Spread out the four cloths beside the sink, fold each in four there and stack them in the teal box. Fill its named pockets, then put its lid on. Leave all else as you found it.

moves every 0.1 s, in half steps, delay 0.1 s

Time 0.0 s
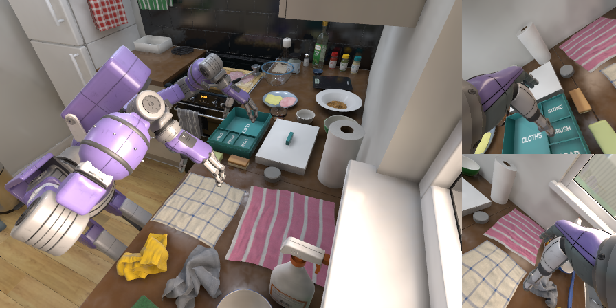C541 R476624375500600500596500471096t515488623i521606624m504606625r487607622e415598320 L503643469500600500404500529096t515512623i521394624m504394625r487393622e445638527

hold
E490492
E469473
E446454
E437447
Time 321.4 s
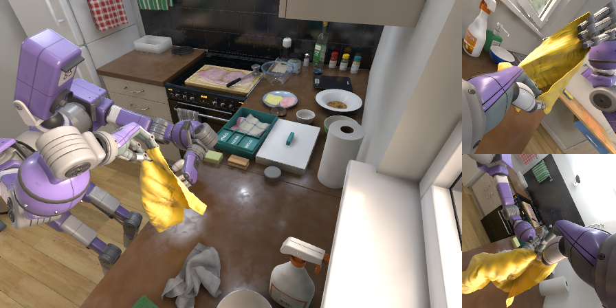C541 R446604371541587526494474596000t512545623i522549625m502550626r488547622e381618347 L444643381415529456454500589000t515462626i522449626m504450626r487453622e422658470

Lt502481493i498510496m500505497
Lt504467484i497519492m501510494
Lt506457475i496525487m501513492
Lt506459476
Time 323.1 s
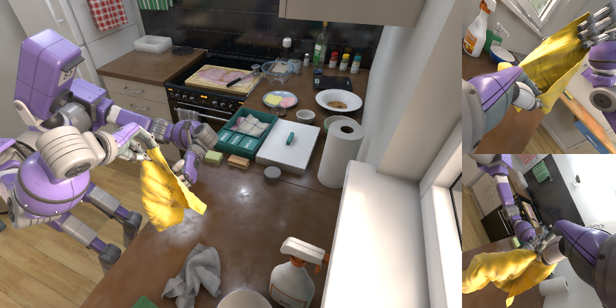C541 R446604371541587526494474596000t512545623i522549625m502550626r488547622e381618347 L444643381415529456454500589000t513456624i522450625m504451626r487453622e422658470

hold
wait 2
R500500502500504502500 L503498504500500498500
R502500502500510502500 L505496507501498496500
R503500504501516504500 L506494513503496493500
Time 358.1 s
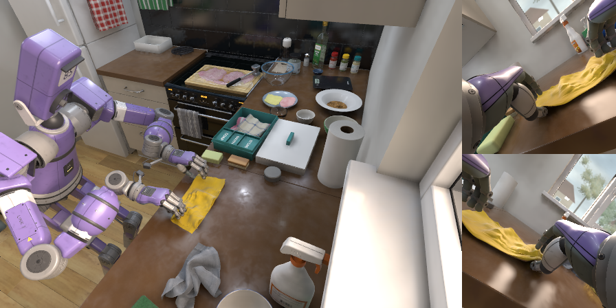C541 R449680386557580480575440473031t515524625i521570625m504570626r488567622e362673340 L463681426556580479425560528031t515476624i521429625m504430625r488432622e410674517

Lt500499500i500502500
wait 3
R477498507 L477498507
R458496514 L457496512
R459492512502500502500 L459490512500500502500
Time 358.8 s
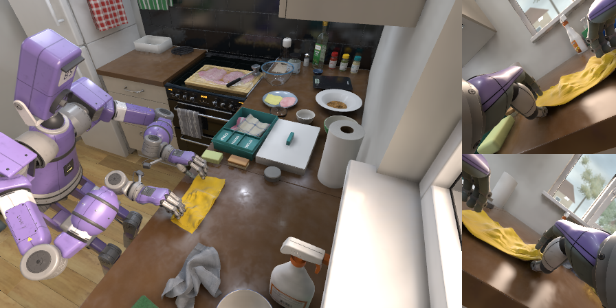C541 R447680386556580480575440473029t515525625i521569625m504569625r487569622e361674340 L462681426556580479425560529028t515475625i521432625m504431625r488431622e410674517

R477488505503502506500 L477486507503500504500
R492478501503502510500 L492478503503500508500
R502464502504500512500 L502466500504500512500e523472489
R506450499504500514500 L506450497506500513500
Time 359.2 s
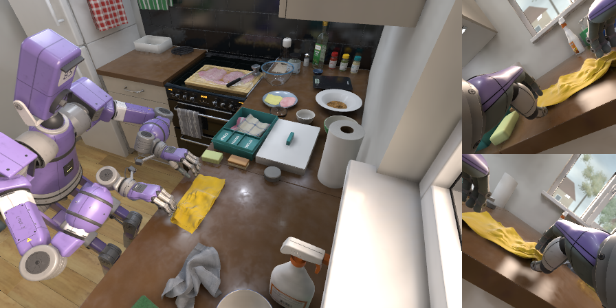C541 R441678388554582481577443472029t515525625i521569625m504569625r487569622e361674340 L456678428554582480423557529028t515475625i521432625m504431625r488431622e410673518

R508448497504500516500e535462503 L508446497506500515500
R506464499 L506464497504500512500
R502486500503500504500
hold
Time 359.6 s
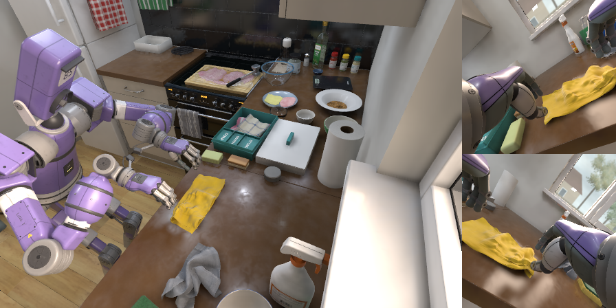C541 R442668388546587483582451470029t515525625i521569625m504569625r487569622e368667340 L457668428545587483418549531028t515475625i521432625m504431625r488431622e416666514

R500500500500500500500
R500500500 Lt500503500i500497500m500497500r500497500
R501498494500500502500 L502498498502506502500t500508500i500491500m500492500r500491500
R502494486501500504500 L505494495503510504500t500509500i500490500m500491500r500490500
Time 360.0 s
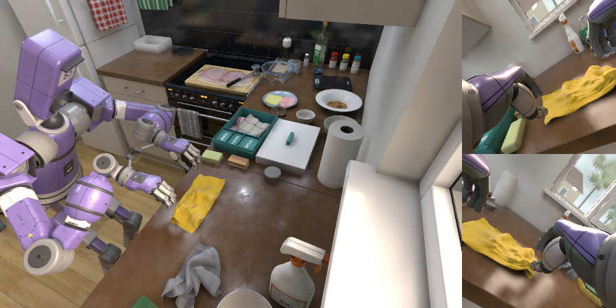C541 R442668388545588484582452470029t515525625i521569625m504569625r487569622e368667341 L457668427545588483418548532031t515476625i521430625m504430625r488430622e416666514

R505490477503498506500 L509490493505516507500i500493500
R506488471503498508500 L511488490505522509500
R507484465503498510500 L512486488508528511500
R509484462504498512500 L514484486510532513500
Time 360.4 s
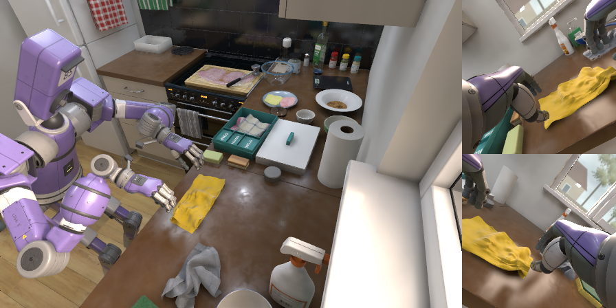C541 R443666382541590486585457470029t515525625i521569625m504569625r487569622e366665338 L458666425537591481421542545047t515484625i521422625m504422625r488421622e417663515

R508484460504498512500 L514486484510534513500
R508484460504498512500 L512488482510534513500
R509484462503498510500 L512488482508532511500
R511486464503498510500e492476485 L512488482507534509500
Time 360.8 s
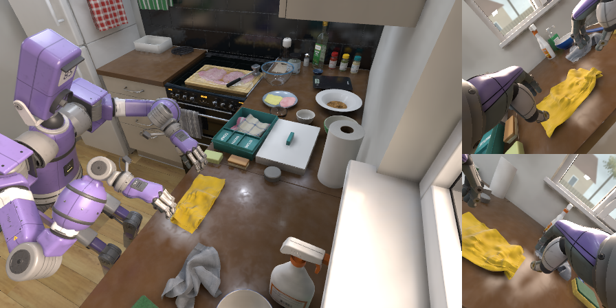C541 R444662374533594489589465471029t515525625i521569625m504569625r487569622e364661335 L460663422523595481432530566048t515484625i521422625m504422625r488421622e419658515

R511488466503496510500 L510494482509534507500
R512486468503496510500 L510496482509532507500
R512488468503498510500 L509496480509534505500
R512490472503498508500 L509498480507534503500
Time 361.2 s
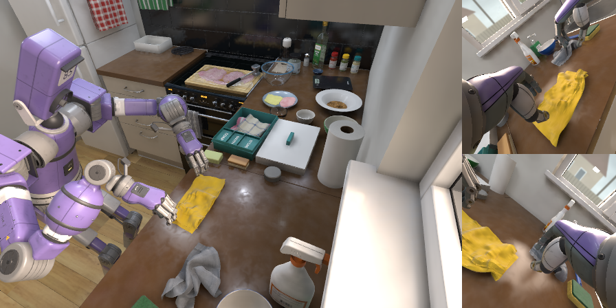C541 R446660367526596492592473472029t515525625i521569625m504569625r487569622e363657332 L462662418513598482449522583048t515484625i521422625m504422625r488421622e422653511

R510490472503498508500 L507500481507534503500
R512490472501496508500 L507500481508534503500
R512490472501496508500 L507500479508534503500e513480462
R512490474503496508500 L505502477508534503500
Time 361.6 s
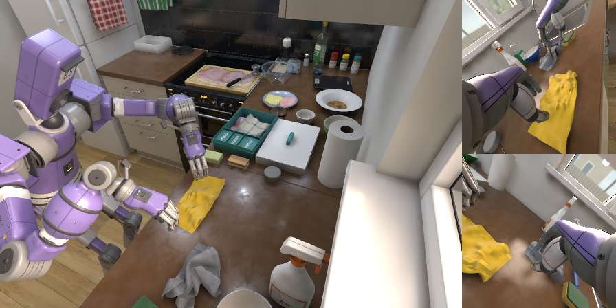C541 R449658361520598494594479474029t515525625i521569625m504569625r487569622e363654331 L464662414506599485472516595048t515484625i521422625m504422625r488421622e424651504

R513490476503496508500 L505502479508534501500
R513492476501496508500 L505504479508536501500
R515494476501498506500 L503504477508536499500
R515494478501498506500 L503504475508534499500
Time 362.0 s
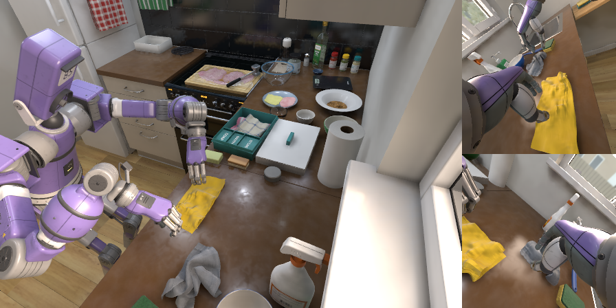C541 R451656355514599496596485476029t515525625i521569625m504569625r487569622e364651331 L465663409502600490498510600048t515484625i521422625m504422625r488421622e426647494

R514494482501496506500 L503506477508532499500
R512494484501496506500 L501506480508530499500
R510494484501496504500 L502508484506526499500
R508498489 L500506486506522497500
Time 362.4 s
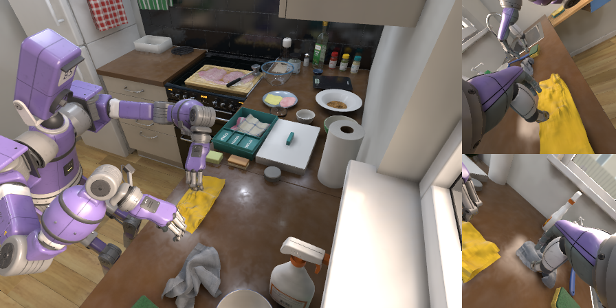C541 R454655351510599498597490478029t515525625i521569625m504569625r487569622e367649332 L465664405501600496521504598048t515484625i521422625m504422625r488421622e427643482

R507500493500498502500 L501506490504516497500
R505498495 L499502492502510500500
L499502496502506500500
L500500498
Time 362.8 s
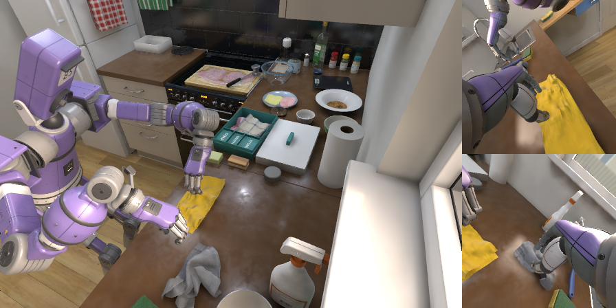C541 R455654350509600498598491480029t515525625i521569625m504569625r487569622e368648333 L465665403501600498532502595048t515484625i521422625m504422625r488421622e427640475

hold
hold
L500506500
L498512500
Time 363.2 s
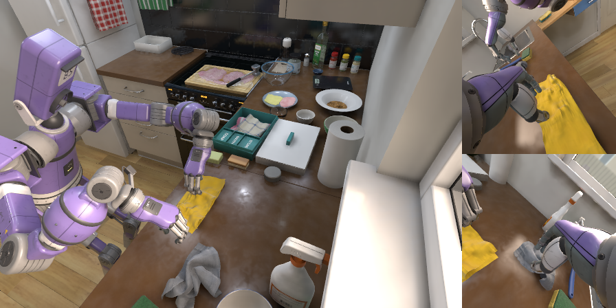C541 R455654350509600498598491480029t515525625i521569625m504569625r487569622e368648333 L465665403501600498533501595048t515484625i521422625m504422625r488421622e426639474

L496520499500502500500
L495526497
L493532497500502500500
L494534499500502500500
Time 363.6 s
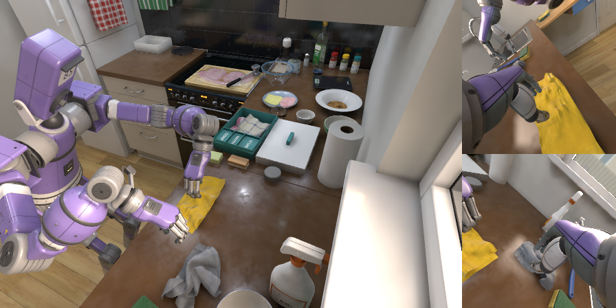C541 R455654350509600498598491480029t515525625i521569625m504569625r487569622e368648333 L464670402501600498534501594048t515484625i521422625m504422625r488421622e426642475

L496538499500502500500
L496538499500502500500
L496536499500502500500
L500532498
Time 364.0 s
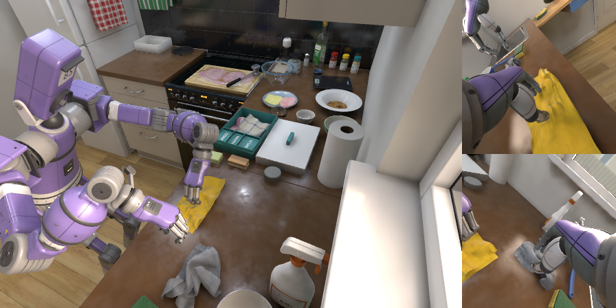C541 R455654350509600498598491480029t515525625i521569625m504569625r487569622e368648333 L463678402501600499535501594048t515484625i521422625m504422625r488421622e426647476

L500528498
L500522500e499506506
L500516500
R500500500 L500510500
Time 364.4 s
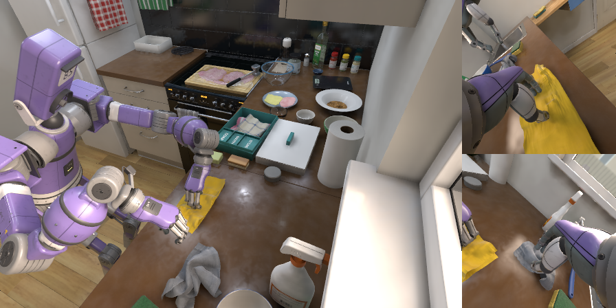C541 R455654350509600498598491480029t515525625i521569625m504569625r487569622e368648333 L463683402501600499535501594048t515484625i521422625m504422625r488421622e425650476

L500506500
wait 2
Lt500494500i500505500m500505500r500505500
hold
L500506500i500505500m500505500r500505500
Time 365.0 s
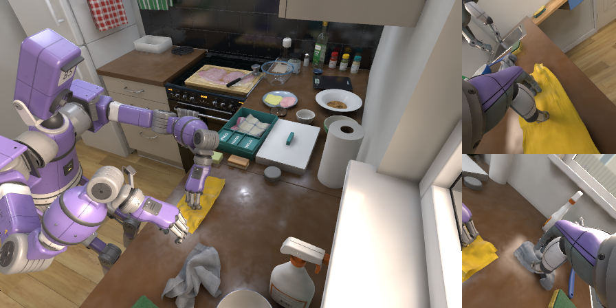C541 R455654350509600498598491480029t515525625i521569625m504569625r487569622e368648333 L463684402502600499535501594047t515484624i521422625m504423625r488422622e425650476

Lt500495500i500505500m500505500r500506500
Lt500495500i500505500m500505500r500506500
Li500505500m500505500r500506500
Lt500495500i500505500m500505500r500506500
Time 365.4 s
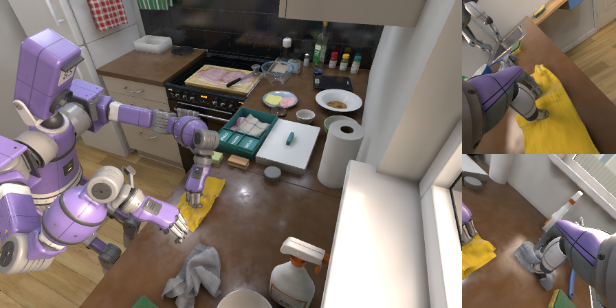C541 R455654350509600498598491480029t515525625i521569625m504569625r487569622e368648333 L463684402502600499535501594035t515480625i521429625m504430625r488430622e425650476

Lt500494500i500505500m500505500r500506500
Li500505500m500505500r500506500
Lt500494500i500505500m500505500r500506500
Lt500493500i500505500m500505500r500506500
